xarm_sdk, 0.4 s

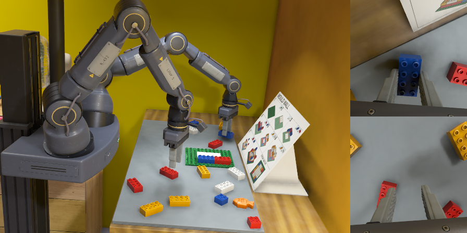R 408 -85 99, 0 0 -100, -29 -96 0, 39. L 604 391 50, 0 0 -100, -45 -89 0, 31. Base. Camera 475 -1299 666, -6 95 -32, 99 9 7
right.set_servo_cartesian([408.4, -84.7, 99.4, 180.0, -0.1, -16.9])
right.set_gripper_position(300)
left.set_servo_cartesian([604.0, 390.8, 50.2, 179.9, 0.0, -26.9])
left.set_gripper_position(236)
base.move(0.0, 0.0, 0.0)

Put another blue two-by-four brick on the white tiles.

right.set_servo_cartesian([408.2, -84.9, 99.5, 180.0, -0.1, -16.9])
left.set_servo_cartesian([602.2, 316.9, 76.9, 179.8, -0.1, -46.3])
left.set_gripper_position(136)
base.move(-0.1, -0.1, 0.0)
